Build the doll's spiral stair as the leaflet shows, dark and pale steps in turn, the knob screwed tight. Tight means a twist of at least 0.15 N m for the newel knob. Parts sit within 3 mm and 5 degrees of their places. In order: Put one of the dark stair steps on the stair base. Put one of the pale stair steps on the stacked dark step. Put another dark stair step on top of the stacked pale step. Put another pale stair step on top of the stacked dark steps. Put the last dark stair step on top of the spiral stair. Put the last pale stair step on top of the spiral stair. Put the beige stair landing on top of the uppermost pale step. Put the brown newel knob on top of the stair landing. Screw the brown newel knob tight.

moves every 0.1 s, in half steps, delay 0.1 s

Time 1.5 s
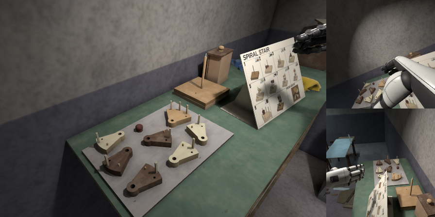C535 R622544384418537456449486585136t521485675i530648677m506649678r482650673l460647646e695472300

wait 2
Ri501500500m501500500r500485502l500497502
Ri503500500m502500500r501441491l502469509
Ri503500500m503500500r502417458l509424494
Rr503432425l510415454
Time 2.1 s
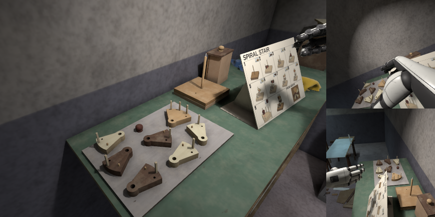C535 R622544384418537456449487585136t521485675i532648677m507649678r483605669l462624654e695472300

Rr502471436l506448436
Rr501495468l501487452
Rl500501483
Rr501500497l501500495
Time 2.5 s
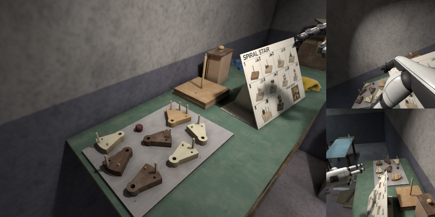C535 R622544384418537456449487585136t521484675i533648677m509649678r485557596l469554590e695472300

Rl501500497 B503502500
B512508500
Rl501501498 B523515500
Rl501501498 B534522500
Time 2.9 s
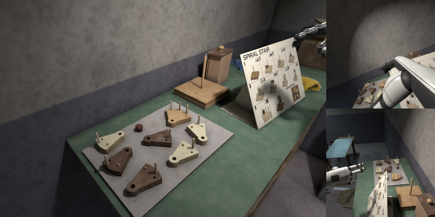C535 R619544384418536456449486585136t521484675i533648677m509649678r486557594l470554587e693472300

B542527500
B548532500
Rl500500499 B551534500
B551534500
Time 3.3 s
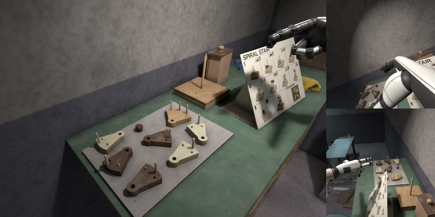C535 R596544382418537456449486585136t521484675i533648677m509649678r486557594l470555585e673472298

B549532500
B543528500
B536523500
B526517500
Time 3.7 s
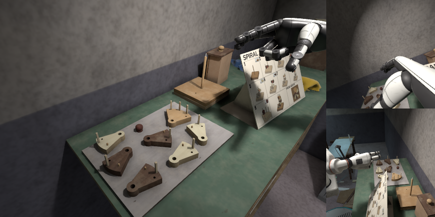C535 R571544380418537456449487585136t521484675i533648677m509649678r486557594l470555584e647472296

B514510500
hold
hold
hold
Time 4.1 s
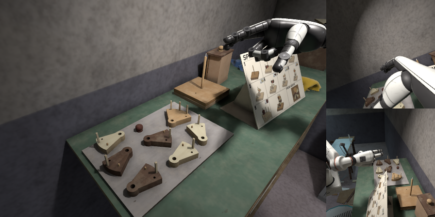C535 R565544379418537456449486585136t521484675i533648677m509649678r486557594l470555584e639472294

hold
hold
hold
hold
R492502499485496494500t500505501i501492501m500495500
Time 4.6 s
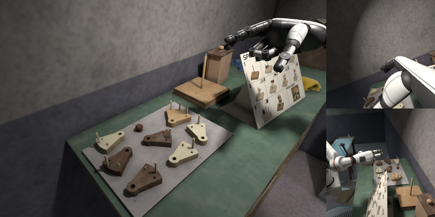C535 R565544379418537456449486585136t521484675i533648677m509649678r486557594l470555584e639472295

R484504500471494491500t500510501i501487501m500489500
R479506500466492487500t500512501i500488500m500488500
R476506499467492486500t500506500i500496500m500495500
R473506499469492485500t500504500i500499500m500495500
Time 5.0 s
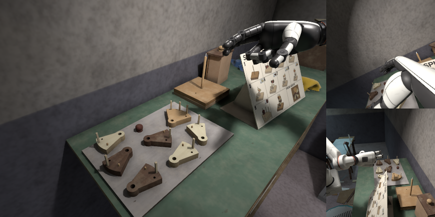C535 R563545378422533447445505583121t522494677i534635678m509639678r486557594l470555584e639472298

R475508498469492485500t500506501i500497501r499500499
R472508498469492482500t500502500i500499500m500498500r499500500
R469510497470492481500m500499500
R468512496472494479500
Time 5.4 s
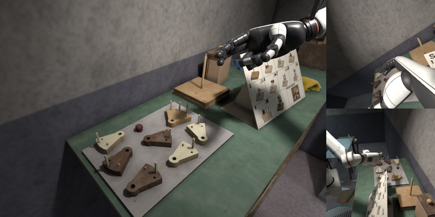C535 R557546377430527434442532575112t522500677i534633679m509634678r486557593l470555584e638472305

R468512493472494479500
R466512494472494476500
R465512496474496475500
R464512494475496474500
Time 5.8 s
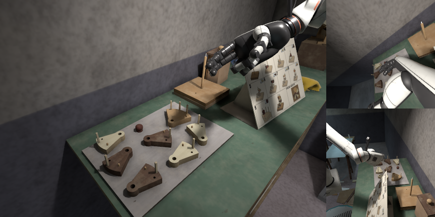C535 R550549376437522425446557562114t522499677i534634678m509634678r486557593l470555584e635473313

R464514491478496471500
R462514493480496470500
R461514491480498470500
R459514492483498467500
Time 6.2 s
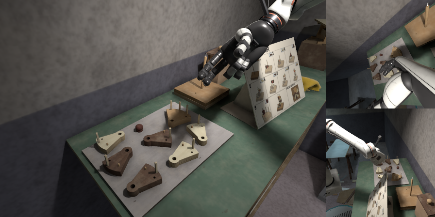C535 R542552374444520420459577548114t522499677i534634678m509634678r486557593l470555584e631475320

R458514491486498468500
R458516491487500466500
R458516491489502465500
R457516489493502464500
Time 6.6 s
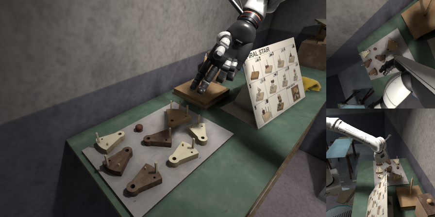C535 R533556372450523416480591537114t522499677i534634678m509634678r486557593l470555584e624478326

R456516488496500464500
R456516488499502464500
R454516489501504465500
R453516488504504465500
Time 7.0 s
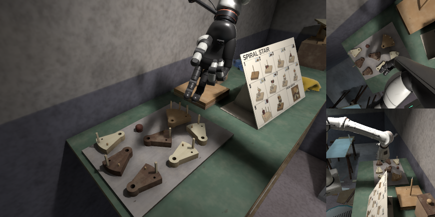C535 R524560370457533416507594533114t522499677i534634678m509634678r486557593l470555584e615482331

R453518488507504465500
R453518488510504465500
R451518486511504467500
R453518485515506469500
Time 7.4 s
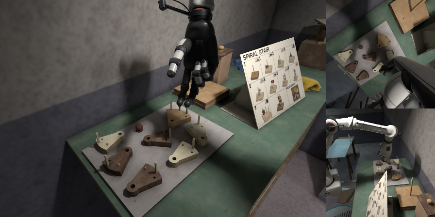C535 R514565368465548420533587537114t522499677i534634678m509634678r486557593l470555584e603487334

R453520485518506472500
R452520483521506472500
R452522483522506473500
R450522482526506475500
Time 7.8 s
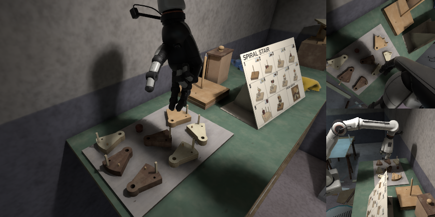C535 R503571365475566429554570546114t522499677i534634678m509634678r486557593l470555584e590495334

R452522483529506478500
R453524482530506483500
R453526482531506484500
R455528481534506487500
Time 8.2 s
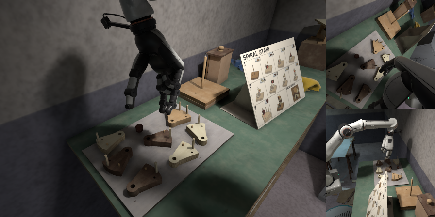C535 R493577363484583446568549555114t522499677i534634678m509634678r486557593l470555584e577504330

R455530481533504490500
R458530481533504493500
R459534482536506496500
R460536481538506499500
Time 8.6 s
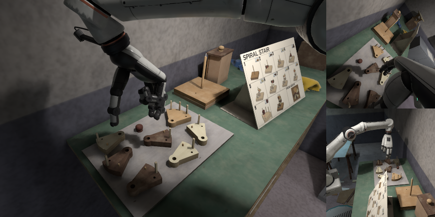C535 R485583360490594466573530561114t522499677i534634678m509634678r486557593l470555584e567514323

R462536483538504502500
R465540483538502505500
R467542483536502509500
R470548483536502511500
